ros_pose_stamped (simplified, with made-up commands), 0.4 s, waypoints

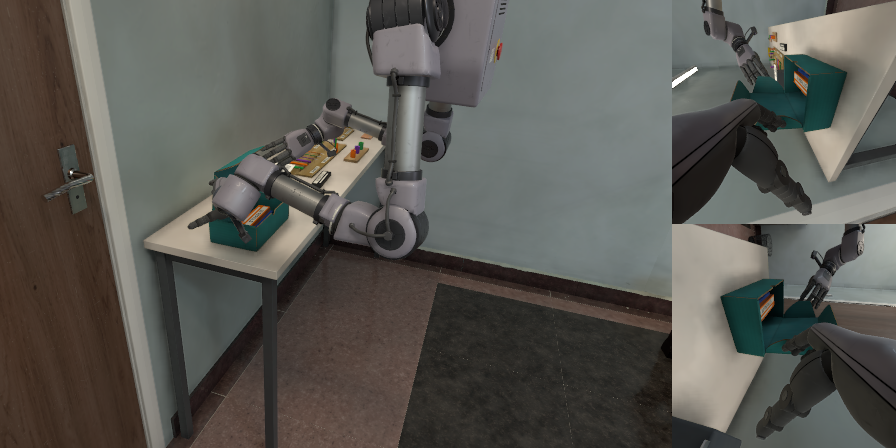R 507 -175 134, 80 19 -57, -17 98 8, 96, tips 15 -12 123, 26 104 125, 5 109 125, -16 106 122, -40 102 103. L 468 206 134, 82 -2 -57, -4 100 -8, 96, tips 15 12 123, 26 -104 125, 5 -108 125, -16 -106 122, -39 -99 105. Base. Camera -170 1006 624, 32 -83 -45, -92 -39 5
right_pose: {position: {x: 0.5069, y: -0.1750, z: 0.1337}, orientation: {x: -0.055, y: 0.884, z: 0.077, w: 0.458}}
right_gripper: {position: 0.0960}
right_thumb: {thumb_x: 0.0149, thumb_y: -0.0123, thumb_z: 0.1230}
right_index: {index_x: 0.0258, index_y: 0.1041, index_z: 0.1249}
right_middle: {middle_x: 0.0050, middle_y: 0.1088, middle_z: 0.1245}
right_ring: {ring_x: -0.0161, ring_y: 0.1064, ring_z: 0.1220}
right_little: {little_x: -0.0397, little_y: 0.1019, little_z: 0.1032}
left_pose: {position: {x: 0.4678, y: 0.2063, z: 0.1343}, orientation: {x: -0.035, y: 0.884, z: -0.029, w: 0.465}}
left_gripper: {position: 0.0960}
left_thumb: {thumb_x: 0.0149, thumb_y: 0.0122, thumb_z: 0.1230}
left_index: {index_x: 0.0257, index_y: -0.1037, index_z: 0.1250}
left_middle: {middle_x: 0.0050, middle_y: -0.1085, middle_z: 0.1249}
left_ring: {ring_x: -0.0161, ring_y: -0.1065, ring_z: 0.1220}
left_little: {little_x: -0.0390, little_y: -0.0986, little_z: 0.1050}
base: {forward: 0.0000, left: 0.0000, turn_left: 0.000}

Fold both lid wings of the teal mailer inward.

right_pose: {position: {x: 0.4925, y: -0.1438, z: 0.1275}, orientation: {x: -0.022, y: 0.885, z: 0.056, w: 0.461}}
right_thumb: {thumb_x: 0.0150, thumb_y: -0.0124, thumb_z: 0.1231}
right_index: {index_x: 0.0259, index_y: 0.1046, index_z: 0.1249}
right_middle: {middle_x: 0.0050, middle_y: 0.1088, middle_z: 0.1247}
right_ring: {ring_x: -0.0160, ring_y: 0.1060, ring_z: 0.1221}
right_little: {little_x: -0.0396, little_y: 0.1013, little_z: 0.1038}
left_pose: {position: {x: 0.4592, y: 0.1717, z: 0.1274}, orientation: {x: -0.070, y: 0.882, z: -0.010, w: 0.466}}
left_gripper: {position: 0.0957}
left_thumb: {thumb_x: 0.0151, thumb_y: 0.0117, thumb_z: 0.1234}
left_index: {index_x: 0.0261, index_y: -0.1053, index_z: 0.1248}
left_middle: {middle_x: 0.0050, middle_y: -0.1096, middle_z: 0.1242}
left_ring: {ring_x: -0.0164, ring_y: -0.1064, ring_z: 0.1221}
left_little: {little_x: -0.0392, little_y: -0.1010, little_z: 0.1037}
base: {forward: -0.0001, left: 0.0007, turn_left: 0.000}
